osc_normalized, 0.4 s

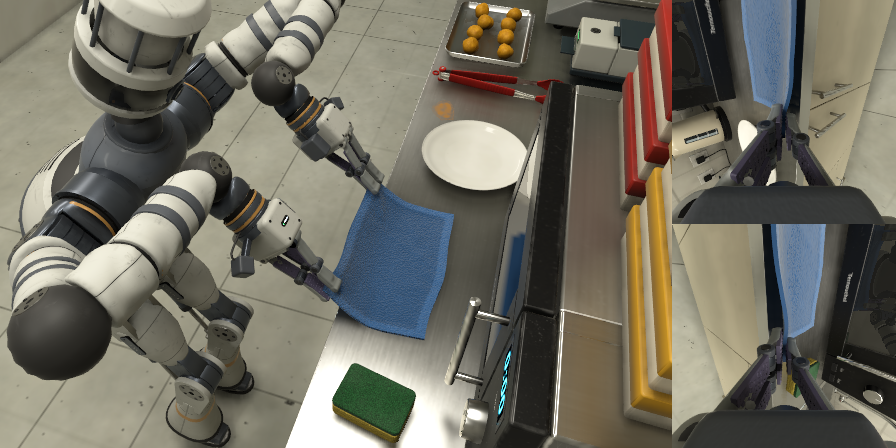R 409 -112 53, 72 -1 -69, 69 0 72, 3. L 411 113 51, 72 -1 -69, -69 0 -72, 3. Camera 571 -555 711, -21 63 -75, 95 31 0

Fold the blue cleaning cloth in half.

[-0.212, 0.004, 0.491, 0.008, 0.087, 0.006, 1.00, -0.208, 0.006, 0.480, 0.008, 0.080, 0.008, 1.00]
